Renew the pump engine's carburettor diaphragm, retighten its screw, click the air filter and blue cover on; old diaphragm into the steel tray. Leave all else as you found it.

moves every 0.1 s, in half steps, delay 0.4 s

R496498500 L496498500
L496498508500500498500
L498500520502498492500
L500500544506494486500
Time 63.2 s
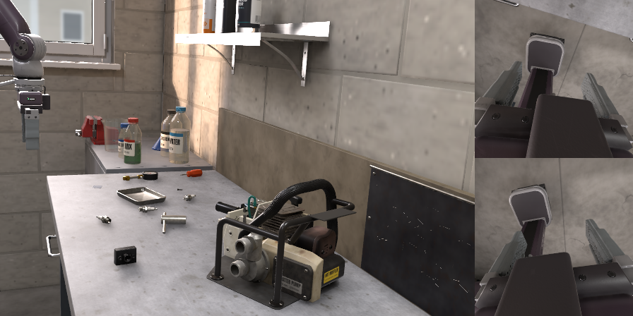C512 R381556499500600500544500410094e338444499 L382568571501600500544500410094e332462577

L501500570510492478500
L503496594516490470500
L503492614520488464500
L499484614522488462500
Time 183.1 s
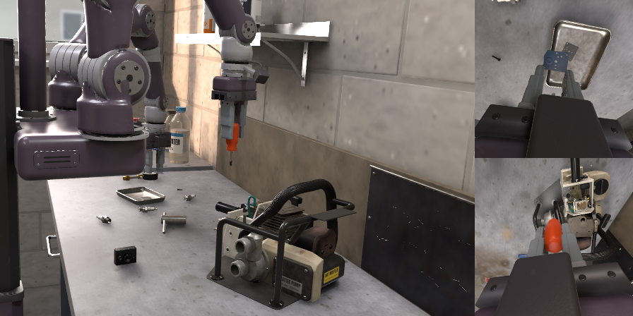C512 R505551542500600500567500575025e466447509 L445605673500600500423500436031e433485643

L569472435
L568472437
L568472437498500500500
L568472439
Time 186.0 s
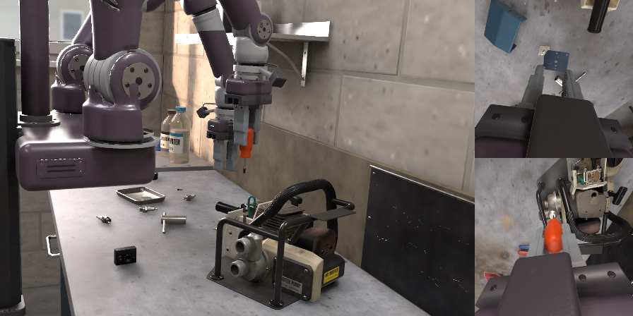C512 R514551518500600501567500574025e476447485 L503582588500600500425500434031e469465575

hold
hold
hold
hold
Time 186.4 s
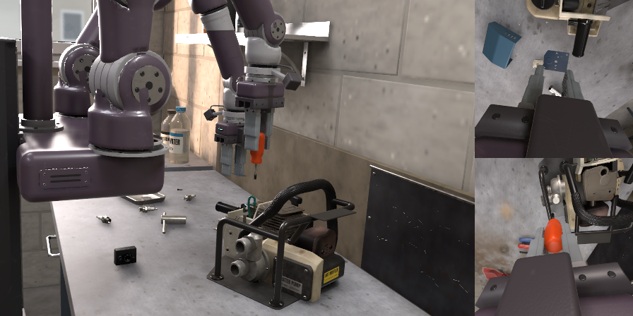C512 R517551514500600500567500574025e478447482 L505583584500600500425500434031e471466571

hold
hold
hold
L500498494
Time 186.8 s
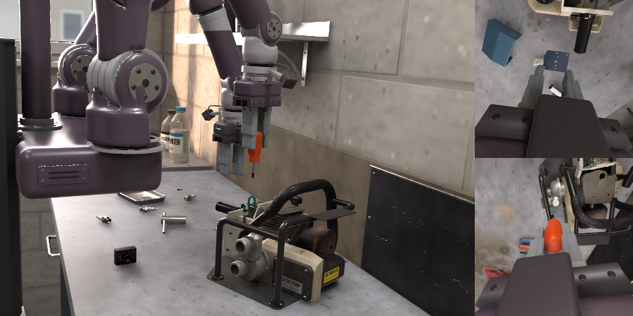C512 R517551514500600500567500574025e478447481 L505582583500600500425500434031e471466571

L506500484
L514502472
L518502460
L522502446
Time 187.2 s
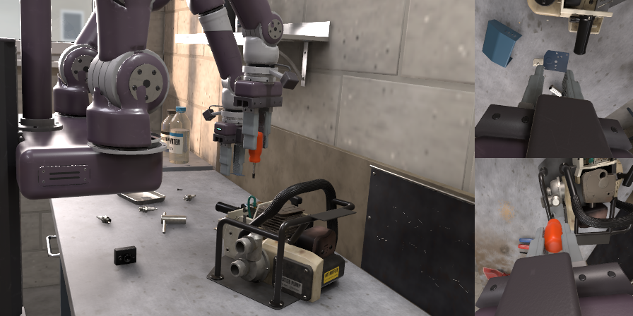C512 R516551514500600500567500574025e478447481 L505583584500600500425500434031e471465571

L524504438
L527504432500498500500
L527504432
L524504442
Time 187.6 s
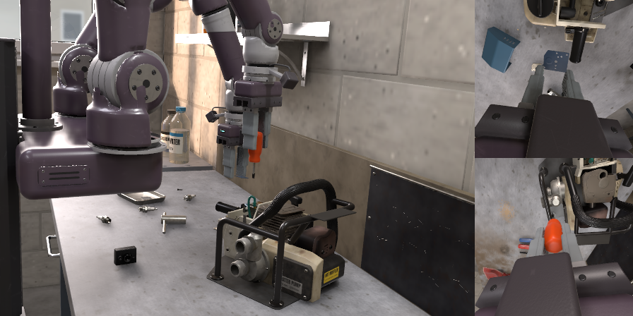C512 R517551514500600500567500574025e478447481 L509583577500600500425500434031e474467566

L520502454
L514502470
L508500482
hold
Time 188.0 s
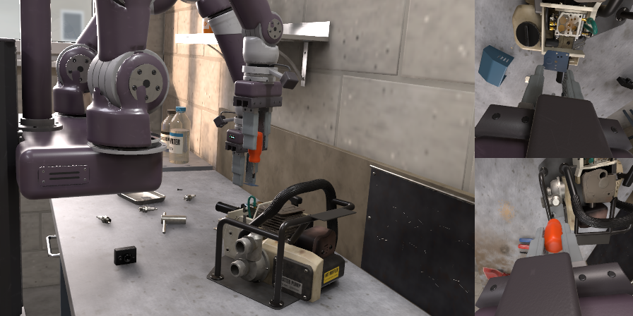C512 R517551514500600500567500574025e478447481 L515584563500600501425500434031e478469557

L500498498
hold
hold
hold
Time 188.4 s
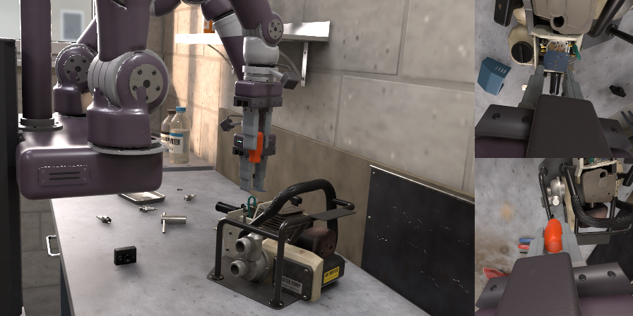C512 R517551514500600500567500574025e478447481 L518585557500600500425500434031e479470554

hold
hold
L496500502
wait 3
L498504498500498500500
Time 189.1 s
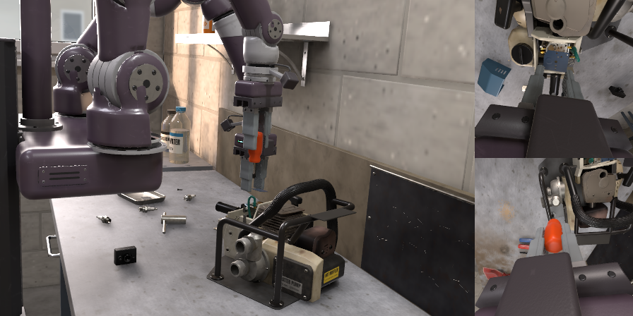C512 R517551514500600500567500574025e478447481 L518585557500600500425500434031e479470554

L498510498
L498516496500498498500
L498518496500496498500
L498516498
L498514500
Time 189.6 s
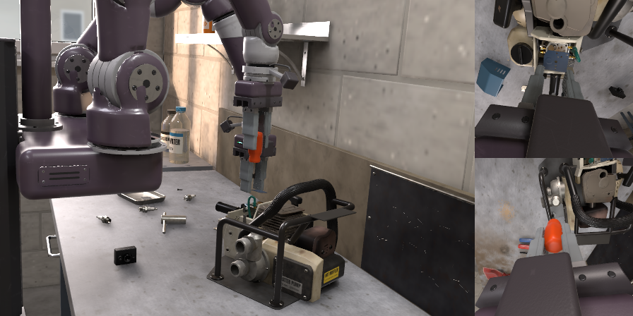C512 R517551514500600500567500574025e478447481 L518586557500600500426500433031e480471554

L498510500
L498508500
L498506500
L498502500500500500506
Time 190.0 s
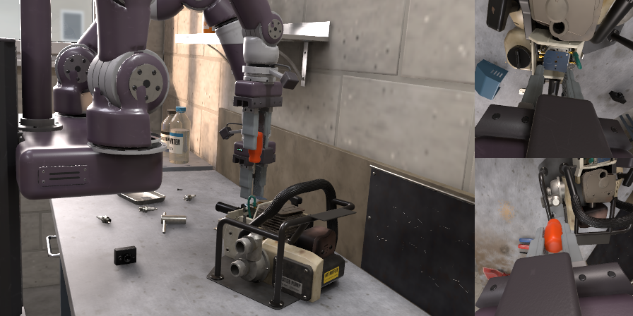C512 R517551514500600500567500574025e478447481 L518590556500600500427500432031e481474554

L498500500
hold
hold
hold
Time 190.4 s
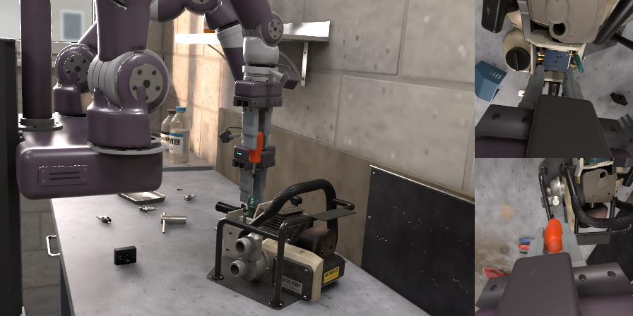C512 R517551514500600500567500574025e478447481 L518592556500600500427500432037e482475554

L498498500
L498494500
L498488500
L498484500
L496484498
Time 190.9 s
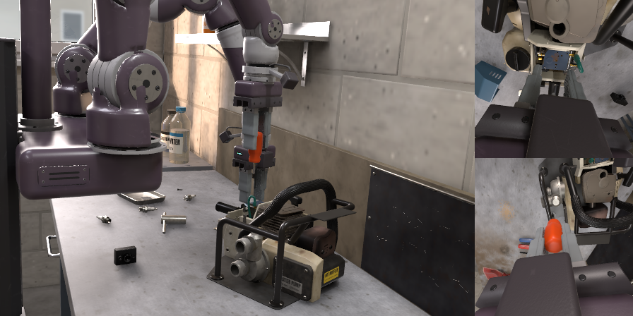C512 R517551514500600500567500574025e478447481 L518592556500600500427500432037e482475554

L496486498
L498492500
hold
L498498500
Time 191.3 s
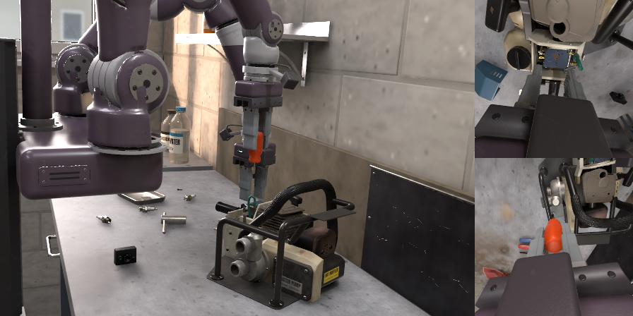C512 R517551514500600500567500574025e478447481 L518590556500600500427500432037e481473554

hold
L498498500500500500476
hold
hold
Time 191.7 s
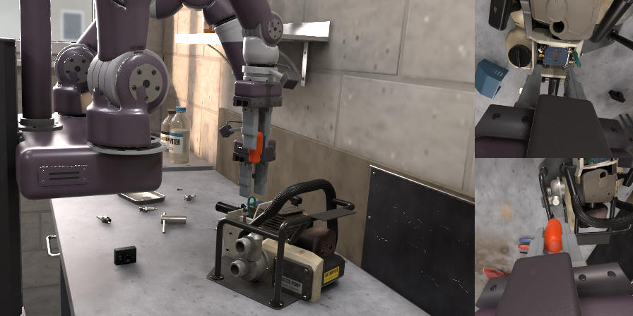C512 R517551514500600500567500574025e478447481 L518588556500600500427500432037e480472554

hold
hold
L500500496500496500500
L504500492500492500500
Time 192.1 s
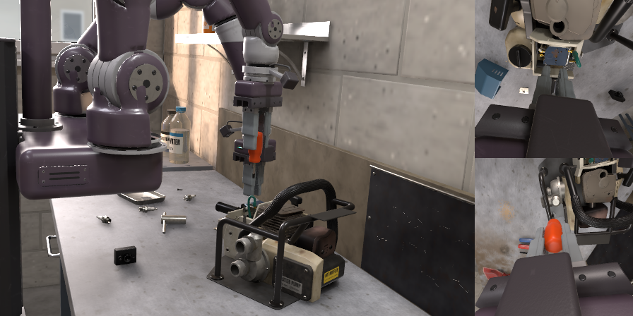C512 R517551514500600500567500574025e478447481 L518588556500600500427500432013e480472554

L508502490500490500500
L508504488500488500500
L506508490500490500500
L502512494
L498512498500498498500
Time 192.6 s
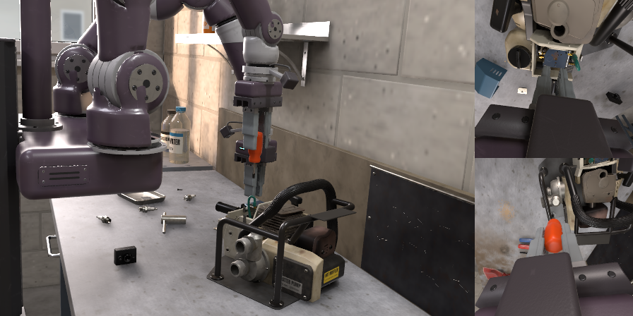C512 R517551514500600500567500574025e478447481 L519589555500600500431500428013e481473553

L498510500
hold
hold
L498498502
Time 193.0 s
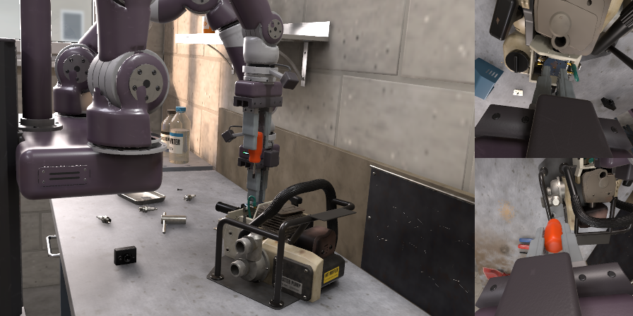C512 R517551514500600500567500574025e478447481 L521591553500600500434500425013e483475553

L498490502
L496478504
L490472506500500500524
L486476506
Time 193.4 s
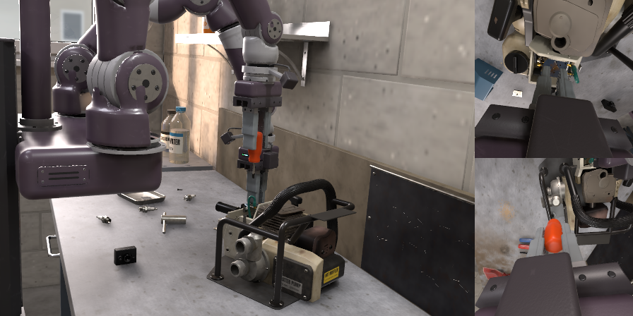C512 R517551514500600500567500574025e478447481 L521592554500600500434500425013e483476553

L488480506
L494488504
hold
hold
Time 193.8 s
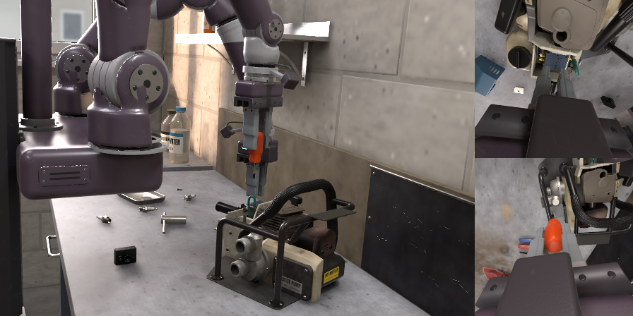C512 R517551514500600500567500574025e478447481 L519587555500600500434500425037e480472553

hold
hold
hold
L492496510
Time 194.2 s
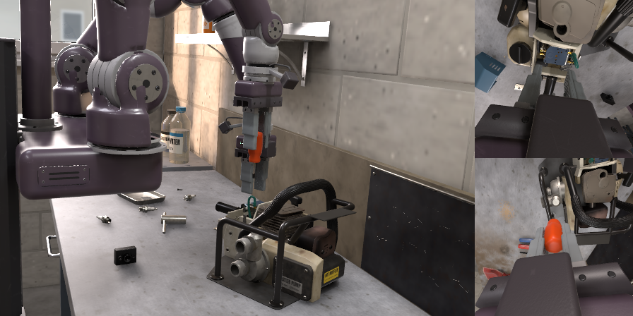C512 R517551514500600500567500574025e478447481 L519586555500600500434500425037e479471554

L488496524
L480494546
L471494566
L463496584500502500500
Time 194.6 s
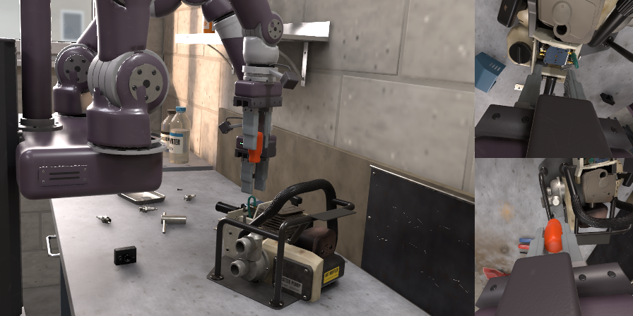C512 R517551514500600500567500574025e478447481 L518586556500600500434500425037e479470554

L459504596
L459520596
L463536590
L467556584
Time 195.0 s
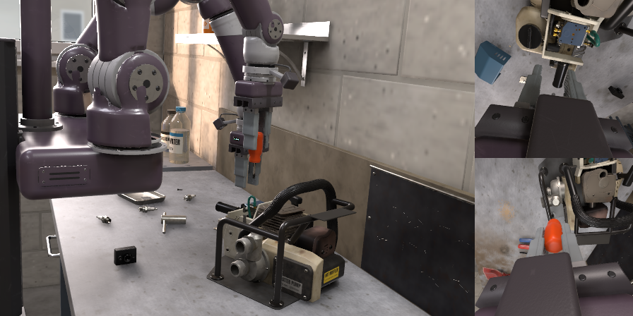C512 R517551514500600500567500574025e478447481 L513585570500600499434500425037e476469563

L467574574502502500500
L467584568
L468586564
L470580554
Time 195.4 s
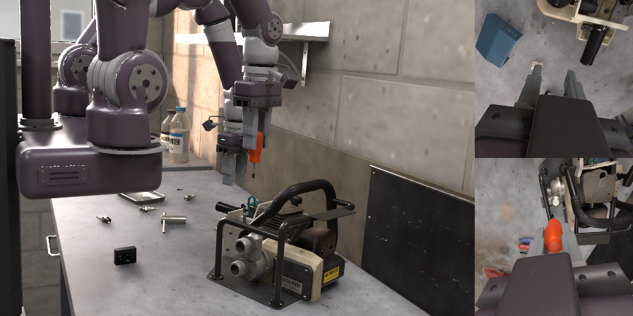C512 R516551514500600500567500574025e478447481 L505593590500600499434499425037e475474577

L474566544
L480546530
L486528518
L492512508
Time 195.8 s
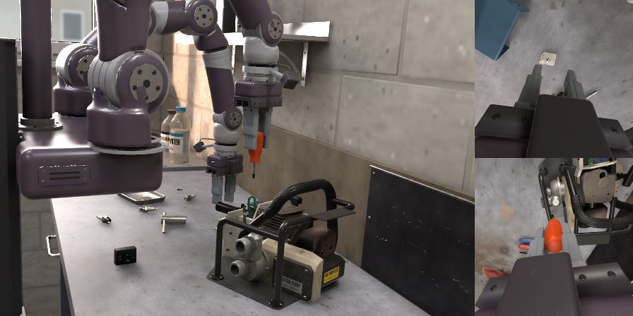C512 R517551514500600500567500574025e478447481 L499611604500600499433499426037e477489590

hold
hold
hold
hold
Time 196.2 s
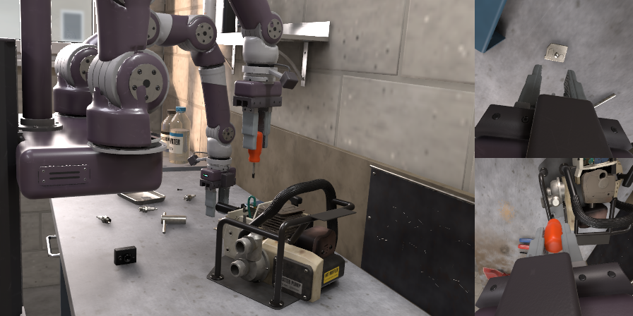C512 R516551514500600500567500574025e478447481 L496619609500600500433500426037e477495594

hold
L500498496
hold
hold
hold
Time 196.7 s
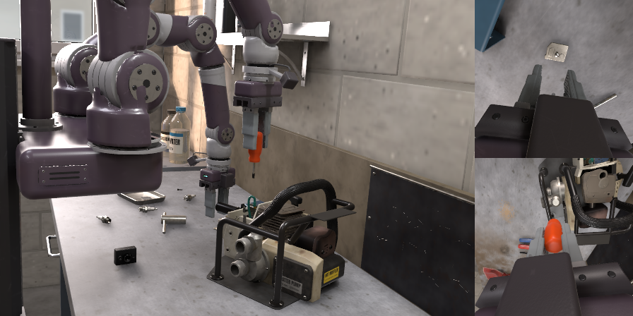C512 R516551514500600500567500574025e478447481 L496619609500600500433500426037e477495594

L500506498500502500500
L500514496
L502522496500502500500
L502528496500502500500
L500528496
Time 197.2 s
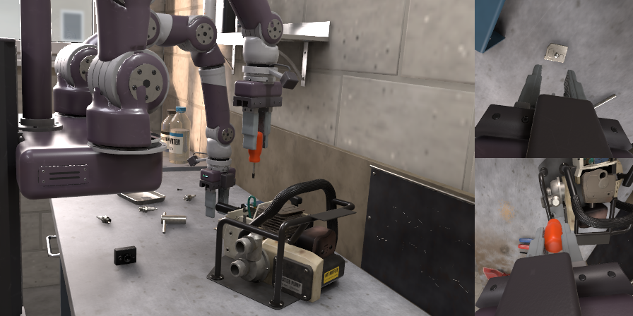C512 R516551514500600500567500574025e478447481 L496619608500600500433500426037e477496594

L500522498
L498512498
L498504498
L498502498
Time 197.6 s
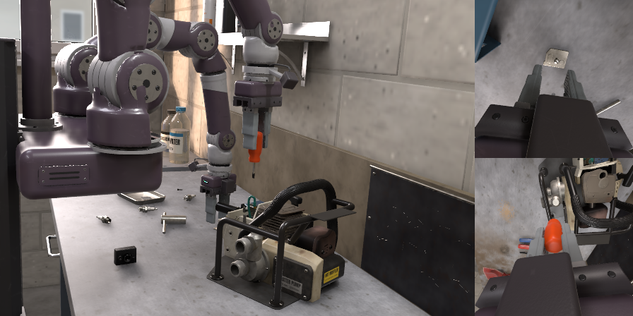C512 R517551514500600500567500574025e478447481 L497624608500600500432500427037e479502595

hold
L500498500
L500498500500500500496
hold
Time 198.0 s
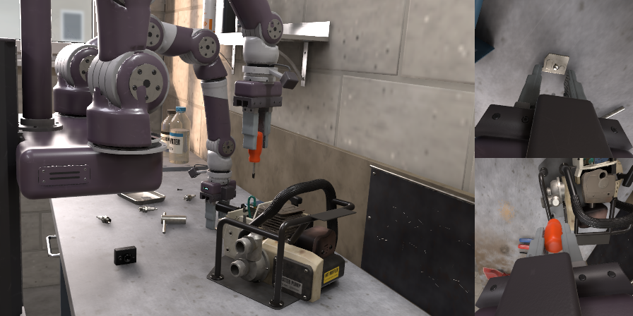C512 R516551514500600500567500574025e478447481 L496627608500600500432500427037e479504595

L498498498500500500496
hold
L498498498500500500496
hold
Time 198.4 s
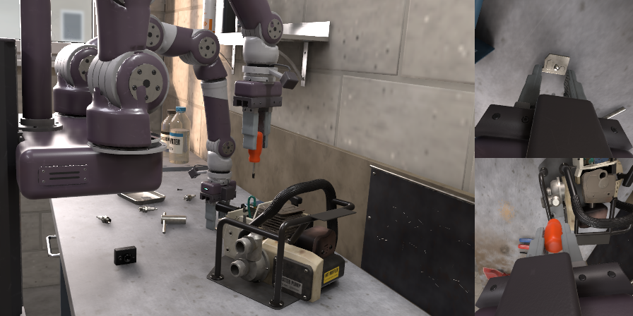C512 R516551514500600500567500574025e478447481 L497627608500600500432500427033e479504595

hold
L500496498
L498492498
L498486498
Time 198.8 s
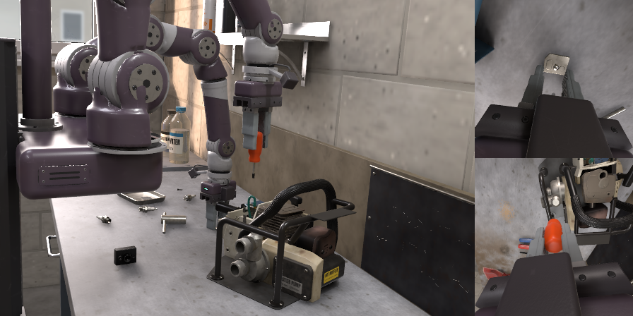C512 R516551514500600500567500574025e478447481 L497627608500600500432500427031e479504595

L498478500
L500470500
L498466498
L498470498
L498480498
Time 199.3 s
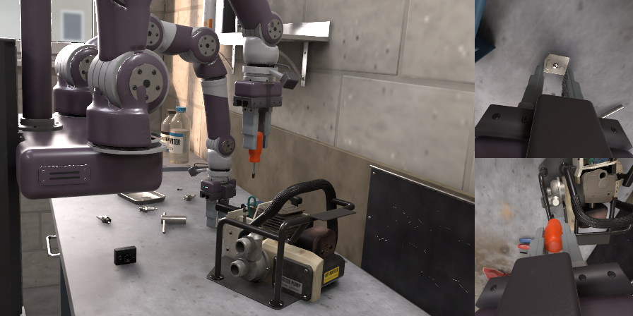C512 R516551514500600500567500574025e478447481 L497625608500600500432500427031e478501594

L500490498
hold
hold
L502488494
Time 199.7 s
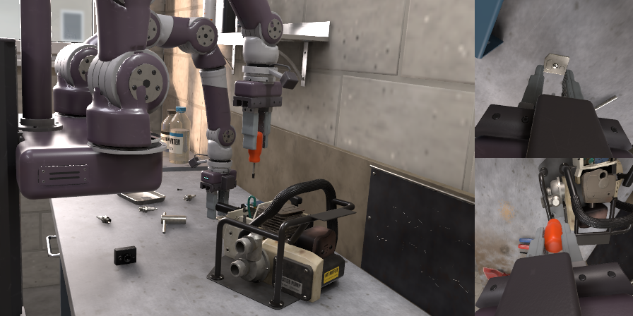C512 R516551514500600500567500574025e478447481 L497619608500600500432500427031e477496594

L506476484
L514458470
L520440460
L524424448
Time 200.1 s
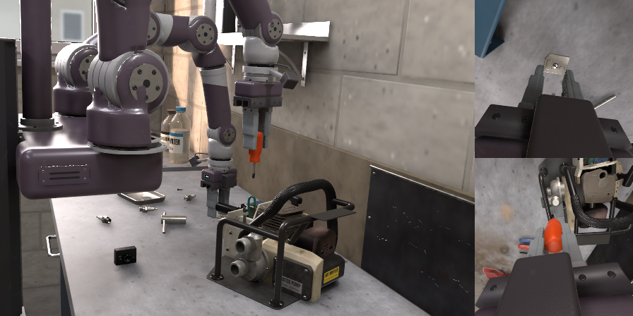C512 R517551514500600500567500574025e478447481 L497618607500600500432500427031e477495593

L526414438500498500500
L525412432
L525414430
L527426424498498502500
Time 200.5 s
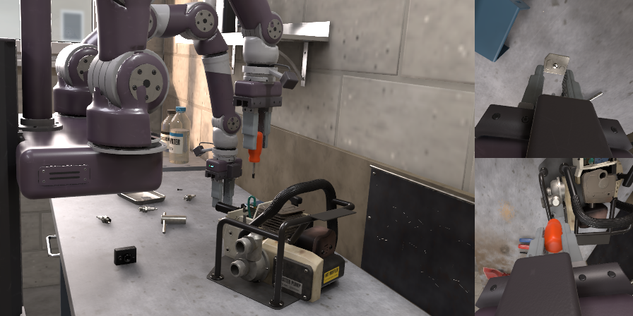C512 R516551514500600500567500574025e478447481 L501606599500600500432501427031e477484585

L529444416
L535466408498498500500
L537484402498498500500
L535494408498498500500
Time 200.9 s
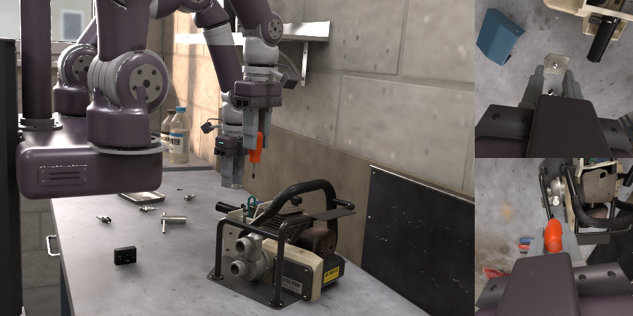C512 R516551514500600500567500574025e478447481 L507588584500600501433501426031e474470571

L529500422
L520504444
L512502464
L504500484
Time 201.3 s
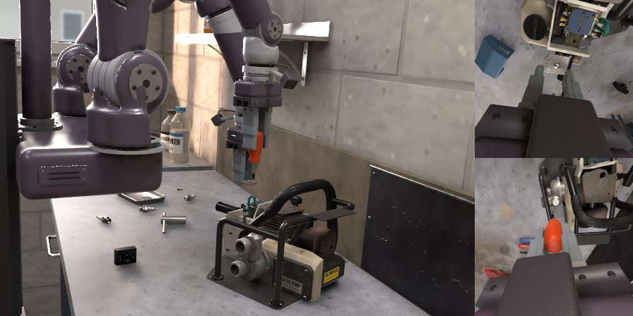C512 R517551514500600500567500574025e478447481 L515583564500600501434500425031e476468558

L500500496
hold
hold
hold
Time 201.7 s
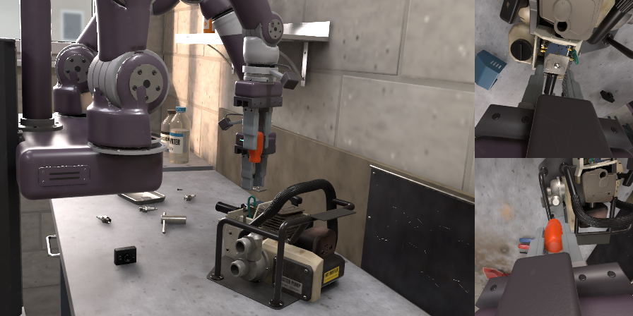C512 R517551514500600500567500574025e478447481 L519584555500600500434500425031e478470554

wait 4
L498504500500498500500
L498510500500496500500
L500516500
L500520500500498498500
L500518498500498498500
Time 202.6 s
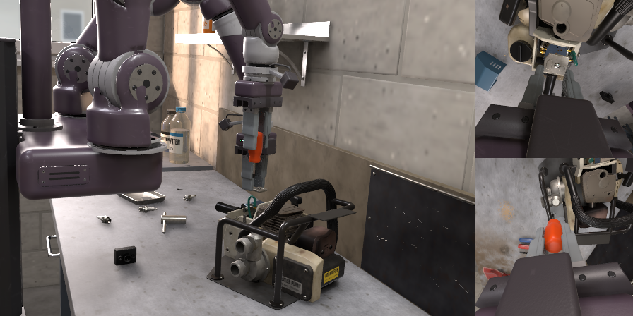C512 R517551514500600500567500574025e478447481 L519584555500600500434500425031e478470554

L498514498
L498510500
L498506500
L498504500
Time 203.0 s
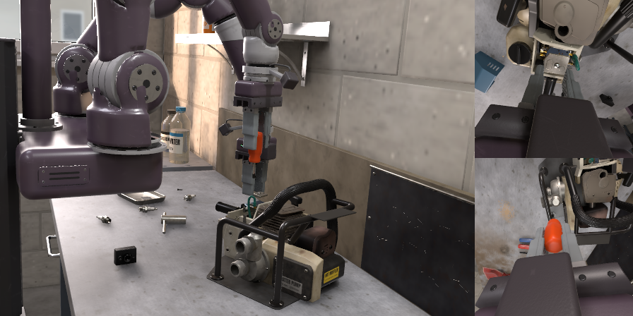C512 R517551514500600500567500574025e478447481 L519588555500600500436500423031e480473554

L496504500
L496504500
L496502498
L496502498
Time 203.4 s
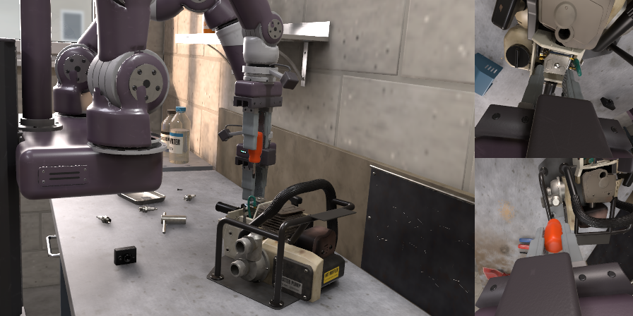C512 R517551514500600500567500574025e478447481 L519591555500600500436500423031e481475554

L498502500500500500510
L498500500500500500507
hold
hold
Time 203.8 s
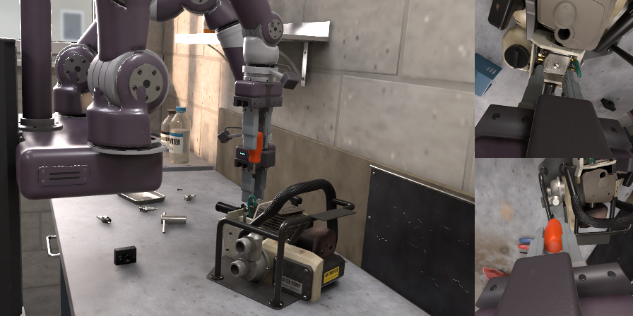C512 R517551514500600500567500574025e478447481 L519592555500600500436500423031e482475554

hold
L498492500
L498486500
L496478500
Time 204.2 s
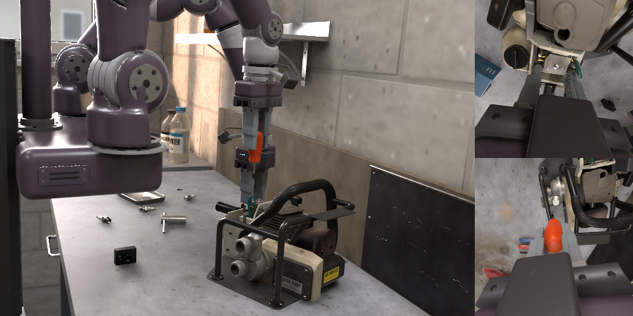C512 R517551514500600500567500574025e478447481 L519592555500600500436500423038e482475554

L496472500
L498474500
L498482500
L498490500
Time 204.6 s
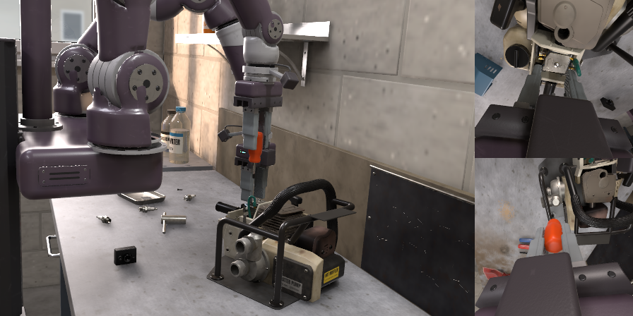C512 R517551514500600500567500574025e478447481 L519589555500600500436500423038e480473554

hold
hold
L496500502498500498512
L492500504496500494500
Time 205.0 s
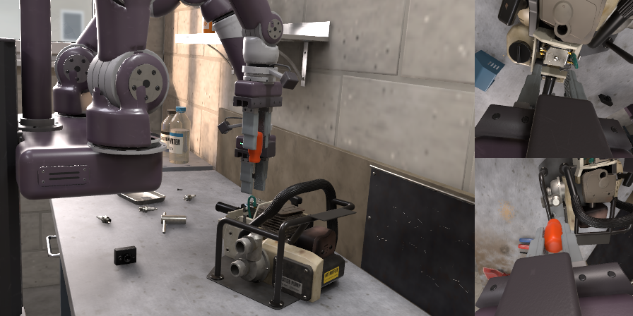C512 R517551514500600500567500574025e478447481 L519585555500600500436500423038e479471554

L486500508490500488500
L478502512484500484500
L476500518480502480500
L474500522480502476500
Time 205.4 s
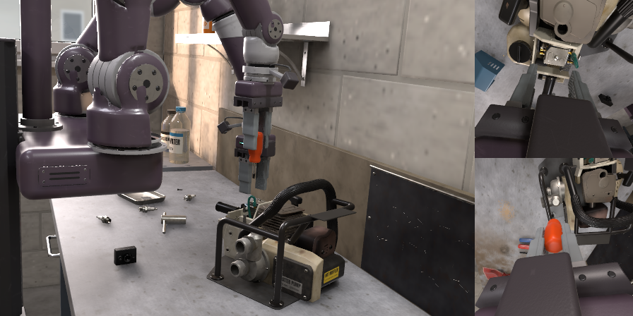C512 R517551514500600500567500574025e478447481 L518586556502600498436500423050e478470554

R498500508 L474502524480500476500
R500500516 L474502522480500476500
R502502530e504500508 L474500520480502474500e444522534
R504506544e518508528 L474500520480502474500e450524532
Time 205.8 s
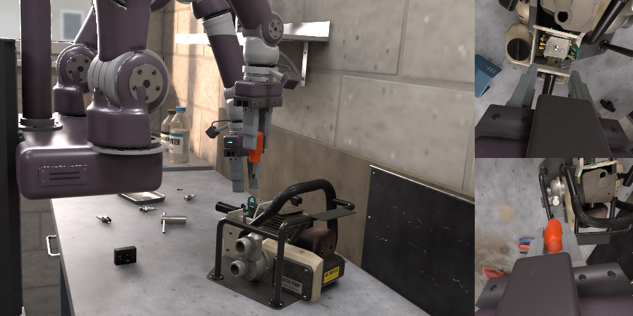C512 R517551514500600500567500574025e478447481 L514586559517597485436499423050e472469562

R506508556 L476500520480502478500
R506510564 L480500516484502482500
R507510566 L484500510490500486500
R507510566 L490498506494500490500
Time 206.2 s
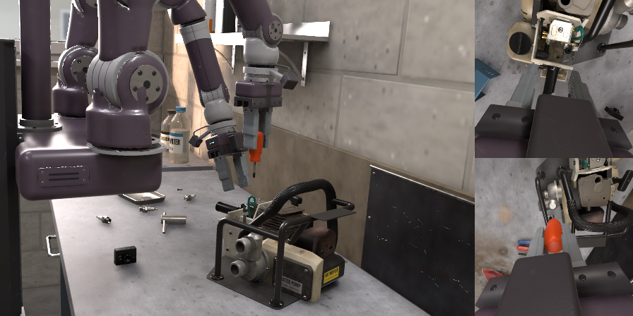C512 R517552520500600500567500574025e480449486 L508587564534589471435500424050e459473569

R506514564
R504518560
R506526556
R506534550
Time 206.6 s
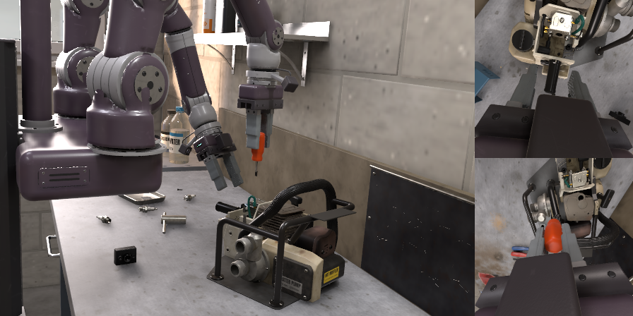C512 R519555535500600499567501574025e485453496 L505587568544582463435501424050e454477573

R504538542
R502540532
R500534518502498500500
R500524508
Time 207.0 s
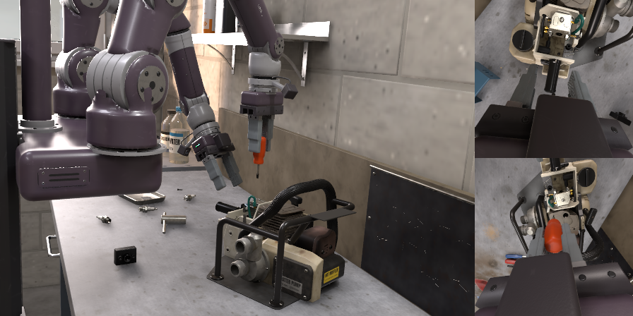C512 R521561548500600499567501574025e489460506 L505587568544582463435501424050e454477573

R500514502502498498500
R498508498
R498502498500498500500
hold
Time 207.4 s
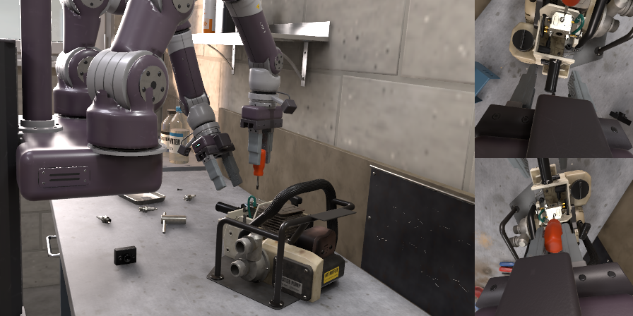C512 R521568553500600500566500575025e491465511 L505587568544582463435501424050e454477573

hold
hold
hold
R498498496
